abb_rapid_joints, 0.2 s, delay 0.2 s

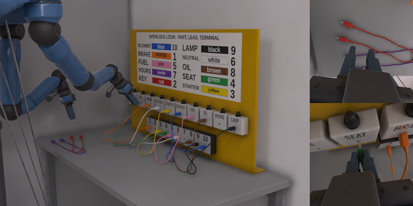R joints -39 47 51 -25 -69 43, 687 168 195, 61 -1 -79, -1 -100 0, 13. L joints 19 -12 132 7 -107 -26, 375 290 135, 25 -4 -97, -17 -98 0, 24. Torso joints 774. Base. Camera -450 -1723 596, 55 82 -18, 83 -56 -2
T_ROB_R: MoveAbsJ [-39.3,46.5,51.3,-25.0,-68.9,42.6], vmax, fine, tool0;
T_ROB_R: g_MoveTo 12.8;
T_ROB_L: MoveAbsJ [19.3,-12.2,132.0,7.4,-106.7,-26.4], vmax, fine, tool0;
T_ROB_L: g_MoveTo 24.4;
Set_torso [774.0];
Set_base [0.0,0.0,0.0];

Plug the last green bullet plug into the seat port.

T_ROB_R: MoveAbsJ [-37.8,52.8,38.7,-25.5,-62.6,44.0], vmax, fine, tool0;
T_ROB_R: g_MoveTo 0.0;
T_ROB_L: MoveAbsJ [19.1,-11.7,131.3,7.3,-106.8,-26.2], vmax, fine, tool0;
Set_base [-0.5,0.0,0.0];
